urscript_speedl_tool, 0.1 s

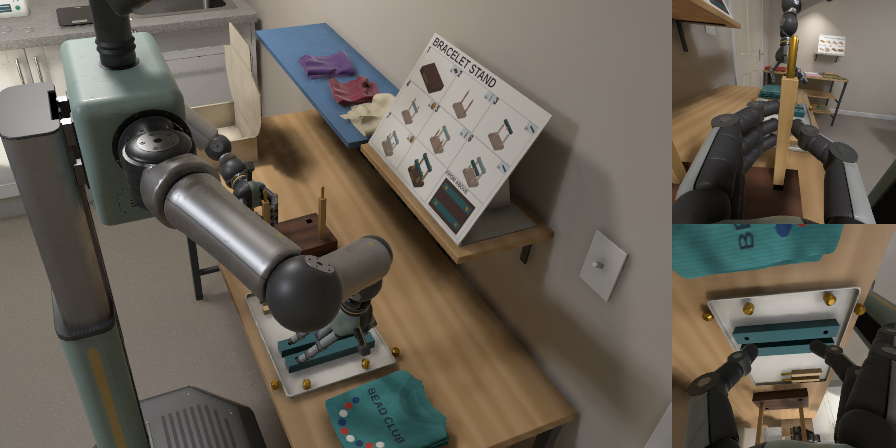R 48 997 886, -11 96 25, -92 -1 -38, 60, tips 0 -40 145, 23 102 130, 0 38 146, -23 103 129. L -147 964 1260, 46 0 -89, -89 -1 -46, 10, tips 0 15 144, 23 -12 146, 0 -13 146, -23 -13 146. Base. Camera 1113, 2 61 79, 100 -3 0

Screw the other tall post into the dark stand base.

speedl(in_tool([0.000, 0.000, 0.000, 0.00, 0.00, 0.00]), a=5) # right
rq_move(133) # right
set_thumb([0.000, 0.000, 0.000]) # right
set_index([0.000, 0.000, 0.000]) # right
set_middle([0.000, 0.000, 0.000]) # right
set_ring([0.000, 0.000, 0.000]) # right
speedl(in_tool([-0.025, 0.000, -0.003, 0.00, 0.00, 0.00]), a=5) # left
rq_move(255) # left
set_thumb([0.000, 0.000, 0.000]) # left
set_index([0.000, 0.000, 0.000]) # left
set_middle([0.000, 0.000, 0.000]) # left
set_ring([0.000, 0.000, 0.000]) # left
set_base([0.000, 0.000, 0.00])
